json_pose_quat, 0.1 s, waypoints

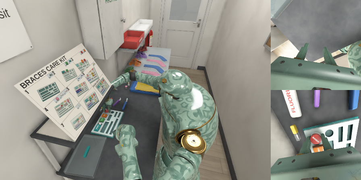R 570 -285 28, -1 0 -100, -95 32 1, 35. L 409 170 124, -2 -2 -100, -88 -47 2, 50. Base. Camera 400 583 887, -6 -80 -60, -100 7 0
{"right": {"position": [0.570, -0.285, 0.028], "rotation": [0.003, 0.584, -0.812, -0.003], "gripper": 0.035}, "left": {"position": [0.409, 0.170, 0.124], "rotation": [0.012, 0.857, -0.515, -0.003], "gripper": 0.050}, "base": [0.000, 0.000, 0.000]}

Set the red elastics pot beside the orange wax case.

{"right": {"position": [0.570, -0.286, 0.028], "rotation": [0.001, 0.585, -0.811, -0.001], "gripper": 0.042}, "left": {"position": [0.408, 0.170, 0.123]}}
